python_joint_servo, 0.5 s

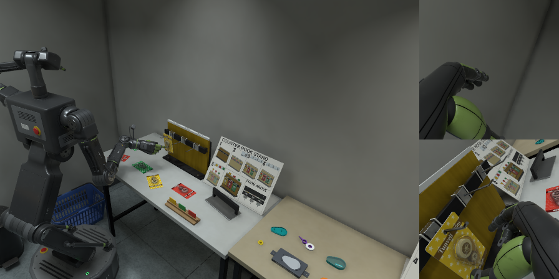R joints -1 14 -15 108 -56 -79 147, 484 -358 918, 89 -27 -36, -27 -96 4, 42, tips 15 8 125, 15 86 126, 6 44 74, -10 40 66, -22 40 60. L joints 13 107 23 140 53 -76 132, 427 332 1335, 83 -22 -51, -43 -83 -35, 96, tips 15 12 123, 21 -106 124, 4 -106 125, -13 -107 122, -28 -104 102. Torso joints 471. Base. Camera -841 -1267 1829, 81 35 -47, 42 -90 5
right.servo_j([-0.010, 0.253, -0.254, 1.893, -0.986, -1.371, 2.568])
right.gripper.move(0.042)
right.move_thumb(0.015, 0.008, 0.125)
right.move_index(0.015, 0.086, 0.126)
right.move_middle(0.006, 0.044, 0.074)
right.move_ring(-0.010, 0.040, 0.066)
right.move_little(-0.022, 0.040, 0.060)
left.servo_j([0.234, 1.870, 0.396, 2.449, 0.923, -1.332, 2.306])
left.gripper.move(0.096)
left.move_thumb(0.015, 0.012, 0.123)
left.move_index(0.021, -0.106, 0.124)
left.move_middle(0.004, -0.106, 0.125)
left.move_ring(-0.013, -0.107, 0.122)
left.move_little(-0.028, -0.104, 0.102)
torso.move(0.471)
base.move(0.000, 0.000, 0.000)

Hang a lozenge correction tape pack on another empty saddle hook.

right.servo_j([-0.107, 0.384, -0.401, 2.017, -1.038, -1.372, 2.249])
right.move_thumb(0.015, 0.007, 0.125)
right.move_ring(-0.010, 0.040, 0.065)
left.servo_j([0.234, 1.869, 0.394, 2.450, 0.921, -1.333, 2.307])
